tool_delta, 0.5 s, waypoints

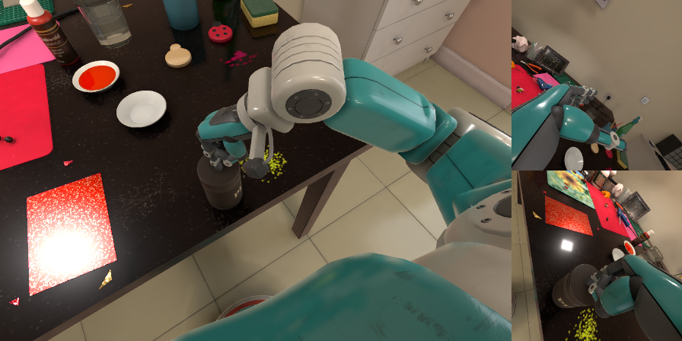R -45 295 176, -7 98 -18, -92 0 39, 0, tips 14 29 53, 11 32 82, 4 29 50, -7 27 44, -15 26 39. L -256 77 149, 47 -14 87, 87 -5 -48, 63, tips 10 8 81, 14 -69 82, 3 -70 83, -8 -70 80, -19 -69 68. Camera 385, 0 87 49, 100 0 0

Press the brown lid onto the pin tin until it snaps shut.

R501501493499522504500t500500500i498510503m500500500r500500499l500500500 L500500500
